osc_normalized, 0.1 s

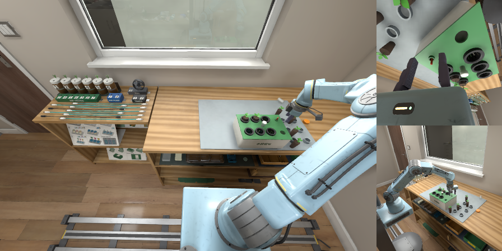R 511 -338 155, 0 1 -100, -89 46 1, 46. Base. Camera 16 187 698, 63 2 -78, 3 -100 0

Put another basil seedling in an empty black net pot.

[-0.026, -0.139, -0.029, 0.001, -0.006, 0.051, -0.27, 0.000, 0.000, 0.000]
